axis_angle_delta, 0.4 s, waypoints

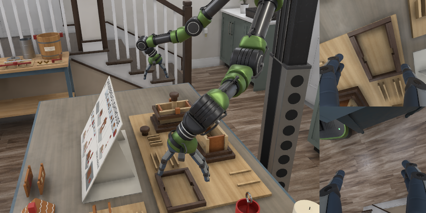R 569 -398 -15, 0 0 -100, 100 0 0, 126, tips 0 -75 146, 12 74 147, -12 74 147. L 487 729 79, -2 0 -100, 98 -21 -2, 126, tips 0 75 146, 12 -74 146, -12 -74 146. Base. Camera 554 1509 699, 0 -90 -44, -100 2 -4

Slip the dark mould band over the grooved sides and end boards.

right position: 0.0 0.0 0.0; rotation: 1.00 -0.08 -0.01 0.1
left position: 1.5 0.4 -1.6; rotation: 0.00 -0.04 1.00 24.4; thumb: 0.0 0.0 0.0; index: 0.0 0.0 0.0; middle: 0.0 0.0 0.0
base: 0.0 0.0 0.0
